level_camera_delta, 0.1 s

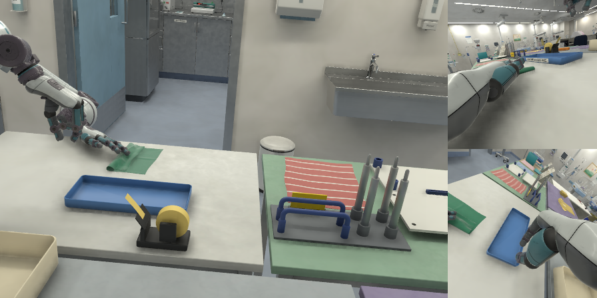R -399 449 1090, 0 100 0, 100 0 -10, 7, tips 22 38 153, 24 77 155, 9 54 93. L -407 678 1376, 21 80 -56, -86 42 29, 35, tips 72 -128 92, 38 -177 119, 7 -190 125. Base. Camera 1459, 3 39 92, 100 -8 0

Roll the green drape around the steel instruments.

R500500500500500500499t500500500i500500500m500501500 L515505499500500501498t501500500i500500499m498505506 B500500500
